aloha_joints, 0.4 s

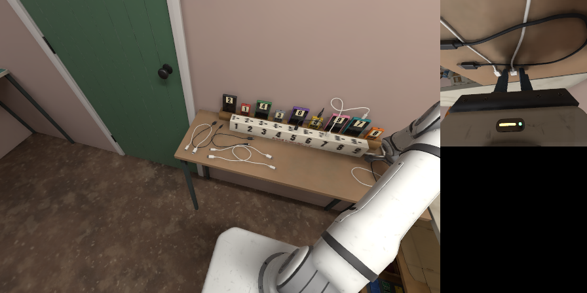R joints 31 52 89 -57 39 -66, 559 -432 16, -8 -57 -82, 99 -14 0, 23. Torso joints 480. Base. Camera -4 173 705, 59 19 -78, 30 -95 0
[0.533, 0.914, 1.555, -1.002, 0.679, -1.153, 0.21, 0.480, 0.000, 0.000, 0.000]

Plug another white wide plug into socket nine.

[0.533, 0.914, 1.555, -1.002, 0.679, -1.153, 0.00, 0.480, 0.000, 0.000, 0.000]
